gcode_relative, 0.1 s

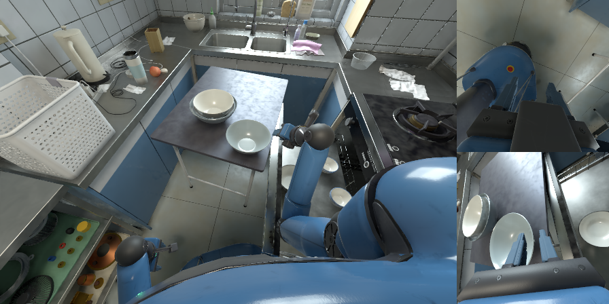R 499 -343 445, 71 1 -70, -42 -80 -44, 28. L 230 222 196, 2 0 -100, 97 -26 2, 60. Base. Head -15 53. Camera 102 -19 948, 58 -16 -80, -26 -97 0

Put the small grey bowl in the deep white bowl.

T1 G91 G1 X6.5 Y4.4 Z-9.3 A0.0 B0.0 C0.5 S28.3
